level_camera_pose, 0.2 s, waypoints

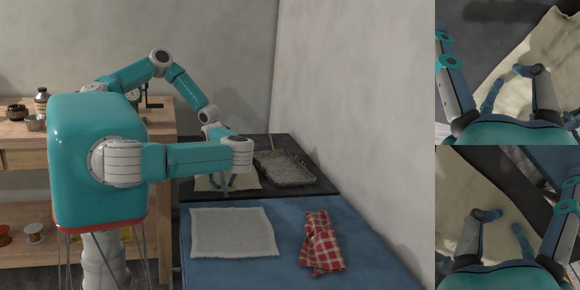R 44 683 1238, 21 98 2, -97 22 -8, 25, tips 0 -20 123, 96 0 108, 0 18 122, -96 0 108. L 27 682 1448, 23 97 2, 97 -23 8, 25, tips 0 20 123, 96 0 109, 0 -19 122, -93 0 111. Base. Camera 698, 1 39 92, 100 -3 0
R511671560521598502403522492025t500500500i500500500m500500500r500500500 L507671612523597502597477508025t500500500i500500500m500500500r500500500 B500500500

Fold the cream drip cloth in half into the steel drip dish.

R512672560522598502403522491027t500501500m500502501 L508671612523597502597477508027m500498501r497500496
